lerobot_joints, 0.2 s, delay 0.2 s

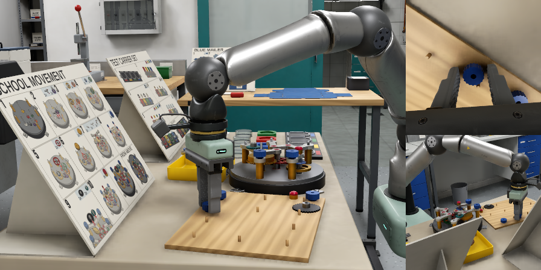R joints -55 45 -24 66 18 73 2, 517 425 24, 0 0 -100, 49 -87 0, 34. Torso joints 385. Base. Camera 410 1383 337, 12 -97 -19, -99 -12 -2
{"j1.pos": -54.9, "j2.pos": 44.8, "j3.pos": -24.4, "j4.pos": 66.1, "j5.pos": 17.7, "j6.pos": 72.6, "j7.pos": 2.3, "grip.pos": 31, "t1.pos": 385.2, "forward.pos": 0.0, "left.pos": 0.0, "turn_left.pos": 0.0}

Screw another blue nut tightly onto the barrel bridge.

{"j1.pos": -54.9, "j2.pos": 44.8, "j3.pos": -24.4, "j4.pos": 66.0, "j5.pos": 17.7, "j6.pos": 72.7, "j7.pos": 2.3, "grip.pos": 0, "t1.pos": 385.2, "forward.pos": 0.0, "left.pos": 0.0, "turn_left.pos": 0.0}
